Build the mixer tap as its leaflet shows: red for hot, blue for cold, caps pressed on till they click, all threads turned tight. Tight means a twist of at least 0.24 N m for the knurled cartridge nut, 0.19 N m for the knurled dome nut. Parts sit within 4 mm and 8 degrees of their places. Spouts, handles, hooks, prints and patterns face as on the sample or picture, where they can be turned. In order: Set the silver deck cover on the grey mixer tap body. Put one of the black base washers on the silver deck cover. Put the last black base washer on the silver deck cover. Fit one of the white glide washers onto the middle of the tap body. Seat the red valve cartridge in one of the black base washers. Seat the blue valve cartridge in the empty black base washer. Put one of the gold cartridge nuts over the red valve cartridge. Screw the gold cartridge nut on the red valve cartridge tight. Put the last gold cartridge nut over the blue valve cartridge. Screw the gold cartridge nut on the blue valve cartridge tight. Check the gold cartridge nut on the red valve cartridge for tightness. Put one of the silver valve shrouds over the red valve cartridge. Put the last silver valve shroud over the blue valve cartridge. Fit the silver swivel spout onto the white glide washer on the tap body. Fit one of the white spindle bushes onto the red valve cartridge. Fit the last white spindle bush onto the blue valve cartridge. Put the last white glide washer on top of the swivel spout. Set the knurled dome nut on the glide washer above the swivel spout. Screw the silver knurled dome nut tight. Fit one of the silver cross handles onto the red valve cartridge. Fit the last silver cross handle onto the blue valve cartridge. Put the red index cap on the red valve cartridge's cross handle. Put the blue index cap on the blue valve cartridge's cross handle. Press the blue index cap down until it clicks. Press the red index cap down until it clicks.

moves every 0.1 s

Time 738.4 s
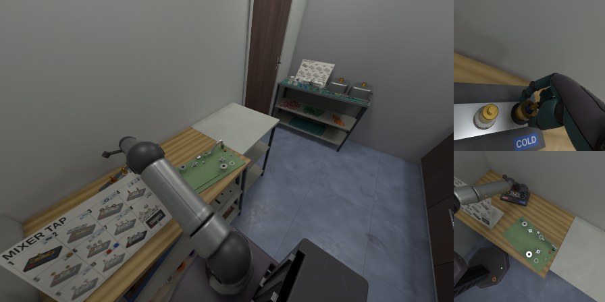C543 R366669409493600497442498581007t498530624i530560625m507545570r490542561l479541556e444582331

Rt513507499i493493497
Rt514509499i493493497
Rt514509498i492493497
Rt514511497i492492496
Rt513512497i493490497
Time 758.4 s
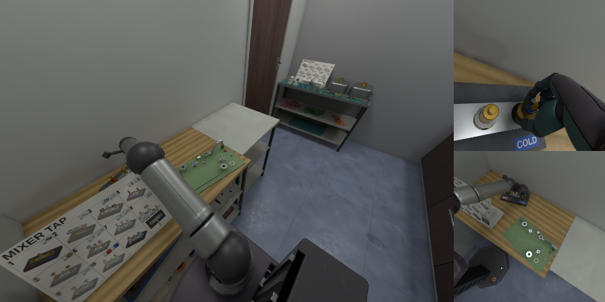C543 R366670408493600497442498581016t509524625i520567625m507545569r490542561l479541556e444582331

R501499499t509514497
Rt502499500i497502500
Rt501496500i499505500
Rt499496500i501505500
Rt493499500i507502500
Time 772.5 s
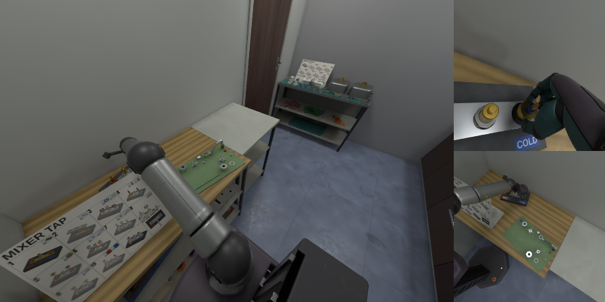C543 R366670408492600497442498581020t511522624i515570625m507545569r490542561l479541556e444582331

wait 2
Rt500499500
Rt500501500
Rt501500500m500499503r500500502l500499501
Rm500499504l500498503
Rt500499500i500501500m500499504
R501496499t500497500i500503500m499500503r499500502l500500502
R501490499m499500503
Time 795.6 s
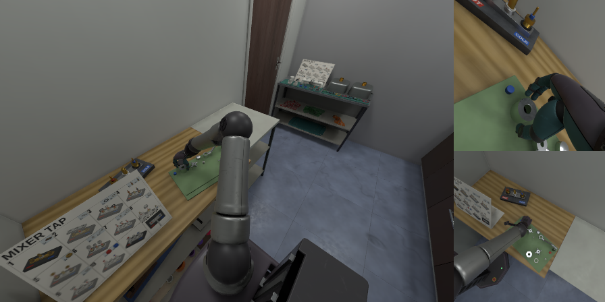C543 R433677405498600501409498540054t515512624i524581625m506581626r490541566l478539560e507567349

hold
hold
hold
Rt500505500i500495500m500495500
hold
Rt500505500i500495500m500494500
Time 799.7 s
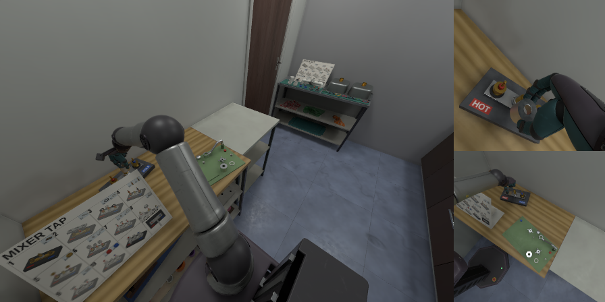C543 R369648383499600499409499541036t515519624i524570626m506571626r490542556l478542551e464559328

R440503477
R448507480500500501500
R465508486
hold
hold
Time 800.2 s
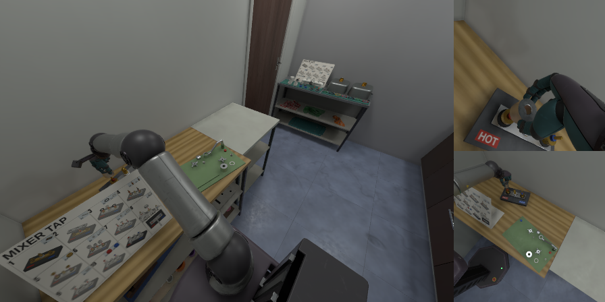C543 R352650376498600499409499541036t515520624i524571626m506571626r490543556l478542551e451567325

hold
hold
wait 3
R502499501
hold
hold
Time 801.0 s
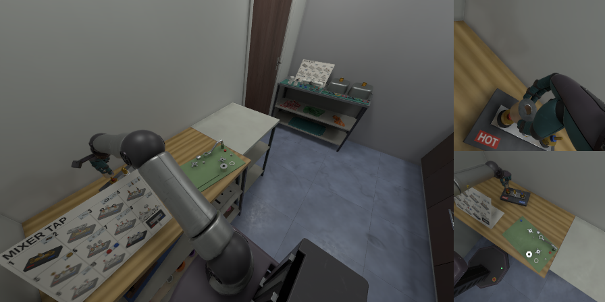C543 R352650377498600499409498541036t515520624i524570626m506571626r490543556l478542551e450567325

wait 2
R502501499502500500500
R502505498503500499500
R501511497
R501516498
R501521499501500500500
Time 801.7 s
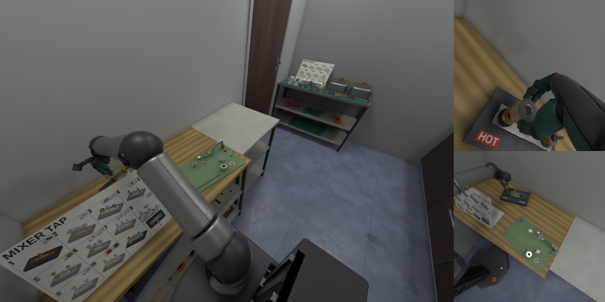C543 R352653376499600502409498541036t514520624i524570626m506571626r490543556l478542551e449567324

R502522500
R502519500
R501514500
R501508500
hold
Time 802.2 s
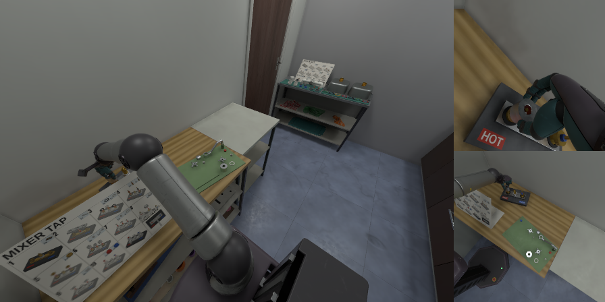C543 R352660376499600502409498541036t514520624i524570626m506571626r490543556l478542551e448570325

hold
hold
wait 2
R501500500501500500500
R501501500
R501504499
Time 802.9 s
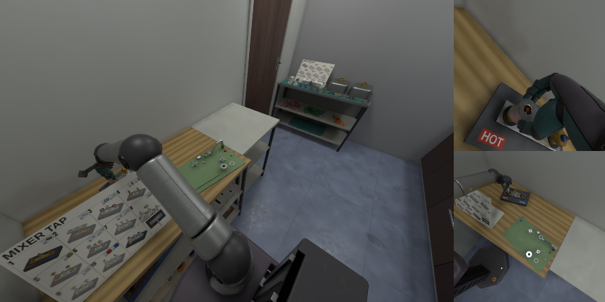C543 R352661376499600503409498541036t514520624i524570626m506571626r490543556l478542551e448570325

R502505500t502513498
R502507500
R502507500
R501507500
R501507500
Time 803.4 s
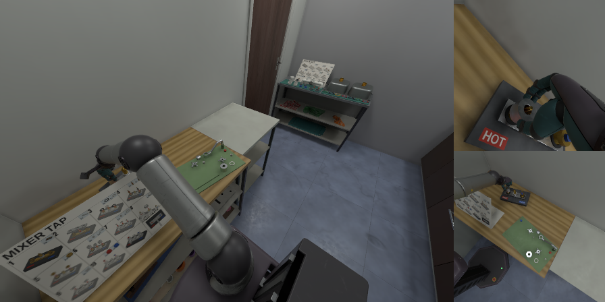C543 R352664376499600503409498541036t515520624i524571626m506571626r490543556l478542551e447571325

R501507500
R501507500
R501507500
R501507500
R502507499
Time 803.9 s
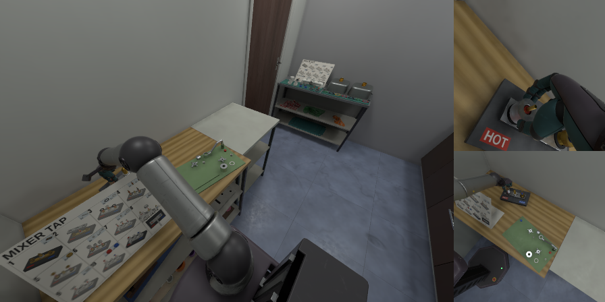C543 R352667376499600503409498541036t515520624i524571626m506571626r490543556l478542551e446573326

R502506499
hold
hold
R501500500
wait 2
Rt500507499i500496499m500497499
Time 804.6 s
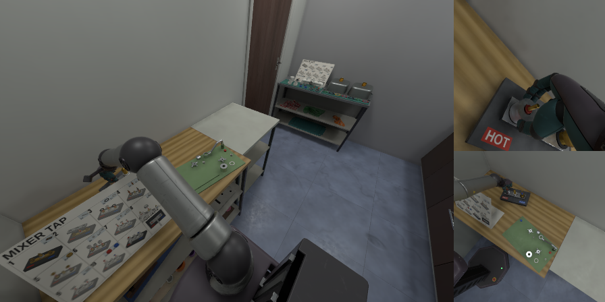C543 R352668376499600503409498541036t515520624i524571626m506571626r490543556l478542551e446574326

Rt500501500i500499500m500499500
Rt500498500i500502500m500502500
Rt500496500i500504500m500504500
Rt500492500i500511500m500511500r500499502l500499501
Rl501498503
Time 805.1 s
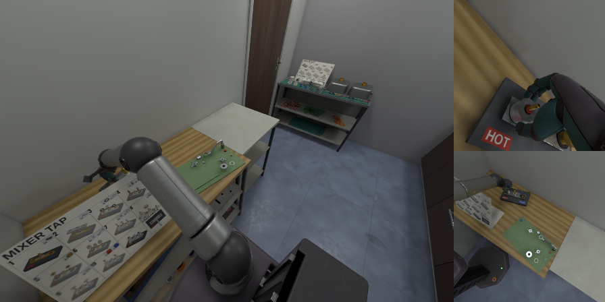C543 R352668376499600503409498541051t515513625i524579626m506579626r490542557l478542552e446574326

Rt500498499i500505499m500505499r500498506l501498506
Rt500501500m500500499r500499504l500499503
R501494500l500500502
R501486500r500500502l500500502
R505473501
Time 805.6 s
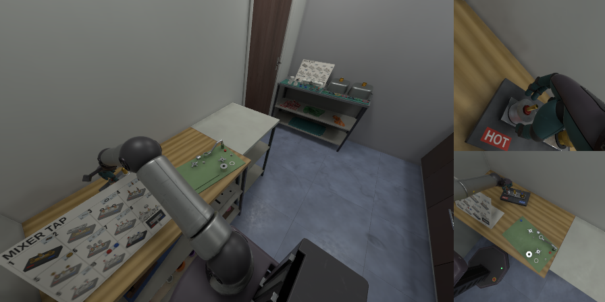C543 R352666376499600503409498541053t515513625i524581625m506581625r490541563l478540557e446573326

R512459502r500500502
R527454506500502500500r500500502l501500501
R545461510500503500500r500500502l501500501
R561473513500504500500r500500502
R571484515500504500500l500499501
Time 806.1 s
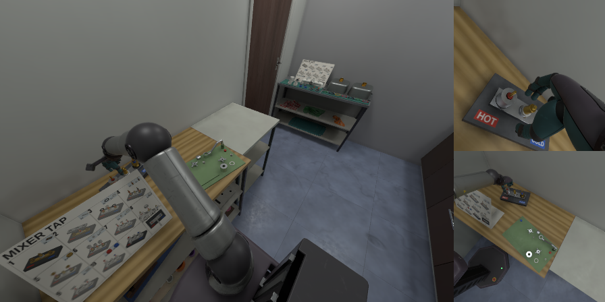C543 R366652379499600503410497544053t515513625i524581625m506581625r490540566l479540559e456561324

R575491516499504500500
R576495516499504500500
R576497517499504500500
R576498516499505500500
R576499516499505500500
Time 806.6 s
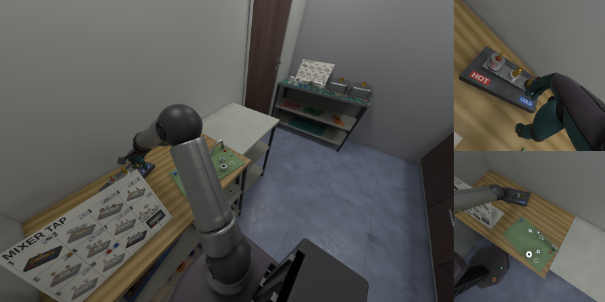C543 R395651386498600503413497549053t515513625i524581625m506581625r490540566l478539559e476551327

R576500516500505500500
R576502516500504500500
R576503516500504500500
R575504516499504500500
R575504516499505500500
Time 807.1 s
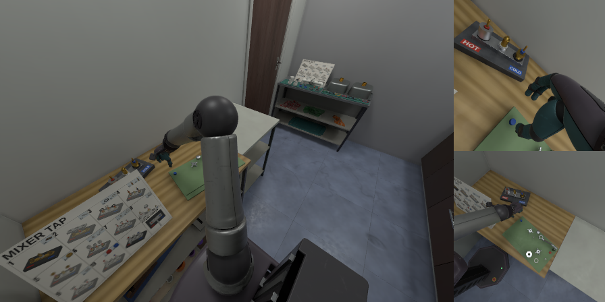C543 R424652392498600503416497554053t515513625i524581625m506581625r490540566l478539559e496547328

R575505516499504500500
R575506516500505500500
R576507516500504500500e546503498
R575509516500505500500e545505498
R575510515499504500500e544507498
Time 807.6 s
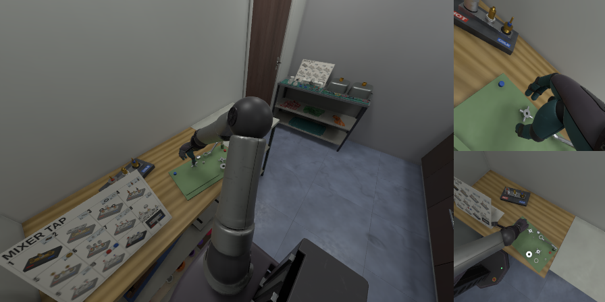C543 R453655399499600502420497559053t515513625i524581625m506581625r490540566l478539559e515547328

R574511515499504500500
R575512515499504500500
R574514516500505500500
R573519515500505500500
R571524515500505500500
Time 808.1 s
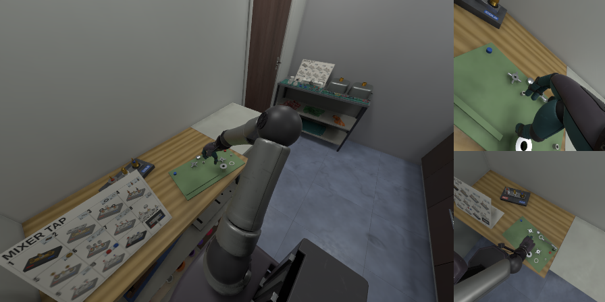C543 R480659404498600502423498564053t515513625i524581625m506581625r490540566l478539559e530551327

R562527512500504500500
R546527509
R528523505
hold
R505507500
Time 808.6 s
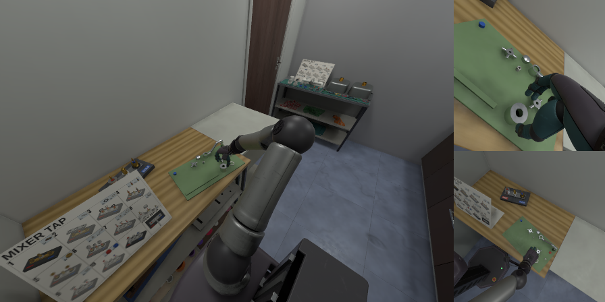C543 R494668408498600501425498566053t515513625i524581625m506581625r490540566l478539559e541559329

hold
R500500499500501500500
hold
hold
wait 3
R499499498
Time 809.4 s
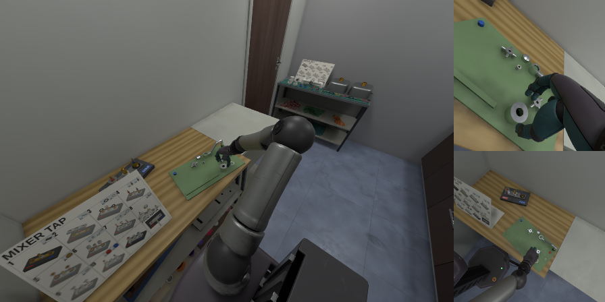C543 R494669408498600501425498567053t515513625i524581625m506581625r490540566l478539559e541559329

R498499498
hold
hold
hold
R500503499
R500508499
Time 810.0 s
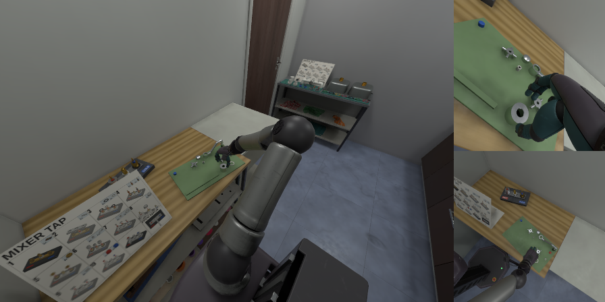C543 R494669407498600501425498567053t515513625i524581625m506581625r490540566l478539559e541559329

R501516499500500499500
R501521500
R500521500
R500517499
R500510499
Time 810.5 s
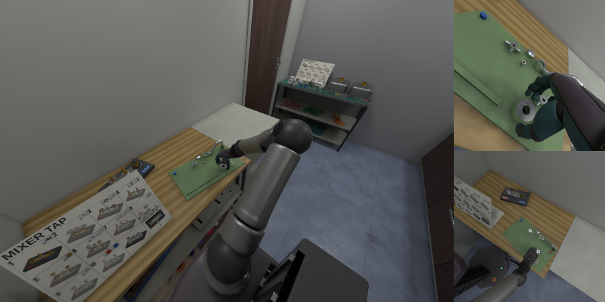C543 R494676408499600501425499566053t515513625i524581625m506581625r490540566l478539559e543564333

hold
hold
hold
hold
Rt500505500i500495501m500495500
hold
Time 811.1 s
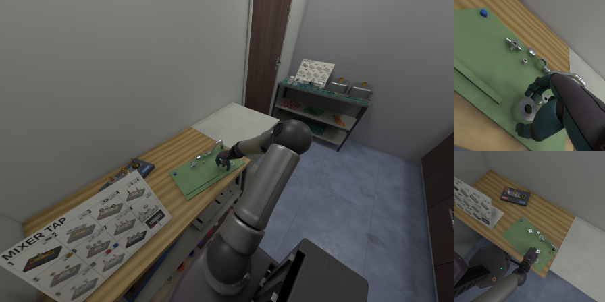C543 R494677408499600501425499567048t515515625i524578626m506578625r490540566l478539559e543565333

Ri500495500m500495500
Rt500504500i500494500m500495500
Rt500504500i500494500m500495500
Rt500504500i500494500m500495500
Rt500501500i500499500m500499500
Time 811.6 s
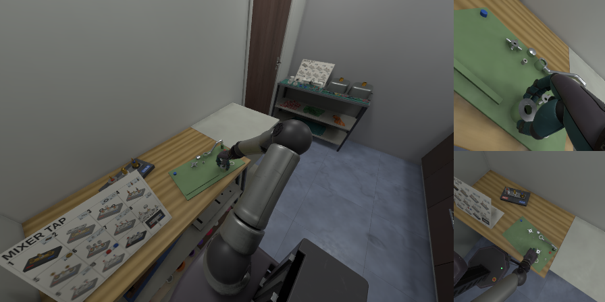C543 R494677408499600501425499567038t515518625i524571626m506572626r490540566l478539559e543565333

Rt500507499i499497499m500498499r500500499
Rt501514497i499494498m500495498r500500497l501501498
Rt501519496i499491498m500492498
R500496500m500492498r500500497l501501497
R500491499i499490498m500491497r500500497
R500484499l500500498
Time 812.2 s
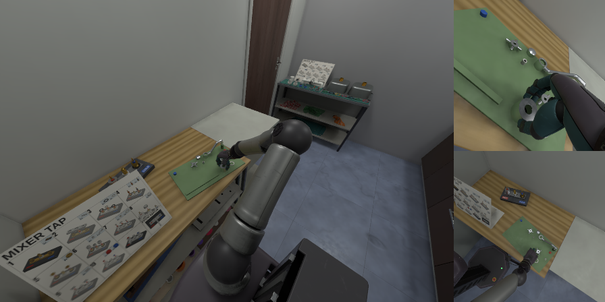C543 R494677408499600501425499567036t515521624i524571625m506572625r490541562l479540556e543564333

R500479499t502518496r500500497l500500498
R500477499
R500477499r500501497l500501498
R500481499
Rr500501498l500501498
